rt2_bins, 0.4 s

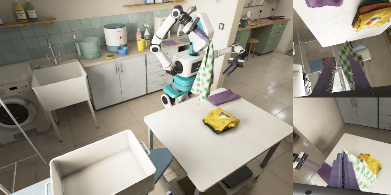R 370 -255 623, 58 53 -62, 32 -85 -42, 2. L 358 94 270, 4 -89 -45, 99 -1 11, 31. Base. Camera 1058 -1193 952, -68 45 -57, 57 82 -3

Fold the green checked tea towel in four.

0 128 135 126 150 155 102 254 129 108 136 107 136 132 192 128 128 128
